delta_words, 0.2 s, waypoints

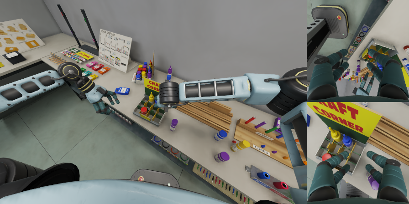R 62 442 341, 4 87 49, 100 -2 -5, 40, tips 18 -28 131, 19 28 131, -19 27 131, -19 -28 131. L -207 421 301, 45 89 -8, 14 2 99, 45, tips 18 31 131, 19 -31 131, -19 -31 131, -19 31 131. Base. Camera 597, 0 78 62, 100 0 0

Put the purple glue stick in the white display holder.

R right 33 down 5 near 51 tipnear 6 ccw 11 tipright 1 close 1t500500500i500500500m500500500r500500500 L right 0 tipaway 0 close 1t500500500i500500500m500501500r500499500 B500500500
